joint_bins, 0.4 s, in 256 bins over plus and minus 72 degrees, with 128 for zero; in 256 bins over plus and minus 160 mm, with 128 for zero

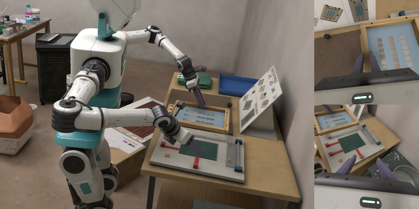R joints 88 98 -93 120 -75 43 -26, 451 -339 993, 54 45 -71, 64 -77 0, 80. L joints 91 49 -103 107 -118 58 56, 568 203 911, 49 -10 -87, -20 -98 0, 21. Torso joints 378. Base. Camera 258 -1459 1719, 3 89 -45, 100 1 9

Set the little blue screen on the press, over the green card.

128 128 128 128 128 128 128 160 125 103 132 124 122 140 147 0 128 128 128 128
